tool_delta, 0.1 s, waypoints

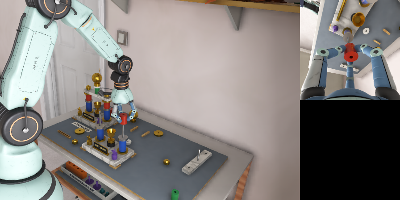R -84 539 999, 6 99 9, 61 -10 79, 26, tips 0 -20 146, 19 10 146, -19 11 146. Base. Camera 754, 3 41 91, 100 -6 0

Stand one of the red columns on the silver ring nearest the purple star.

R500500500500500500486t500516493i481488489m518491491 B500500500
